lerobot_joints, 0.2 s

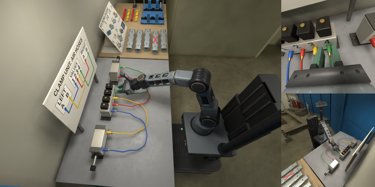R joints 20 22 100 91 16 80, 648 -159 96, 86 -2 -50, -3 -100 0, 24. Torso joints 356. Base. Camera 467 439 924, 4 -57 -82, -100 -4 -2
{"j1.pos": 20.0, "j2.pos": 21.5, "j3.pos": 100.4, "j4.pos": 91.0, "j5.pos": 15.9, "j6.pos": 79.6, "grip.pos": 25, "t1.pos": 356.1, "forward.pos": 0.0, "left.pos": 0.0, "turn_left.pos": 0.0}

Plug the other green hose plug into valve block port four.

{"j1.pos": 21.4, "j2.pos": 13.2, "j3.pos": 104.8, "j4.pos": 77.4, "j5.pos": 17.5, "j6.pos": 93.1, "grip.pos": 63, "t1.pos": 356.1, "forward.pos": 0.0, "left.pos": 0.0, "turn_left.pos": 0.0}
